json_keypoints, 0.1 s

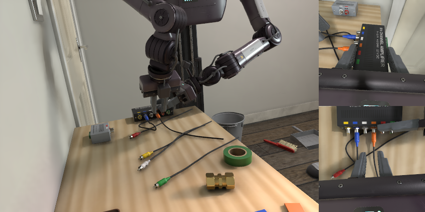R 428 -266 61, -42 -3 -91, -8 100 0, 21. L 330 -241 36, 1 -93 -36, -100 0 -1, 60. Camera 1155 -406 317, -93 18 -32, 23 97 -11
{"right": {"points": [478.4, -261.5, 170.1, 429.6, -286.3, 61.3, 426.4, -244.9, 61.2]}, "left": {"points": [328.8, -129.0, 79.5, 290.0, -240.9, 35.3, 369.5, -240.7, 36.5]}}

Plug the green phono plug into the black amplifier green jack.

{"right": {"points": [496.3, -259.8, 173.2, 451.4, -291.4, 64.5, 442.1, -251.0, 64.5]}, "left": {"points": [328.7, -127.8, 64.7, 296.2, -238.5, 16.8, 365.5, -237.2, 16.9]}}
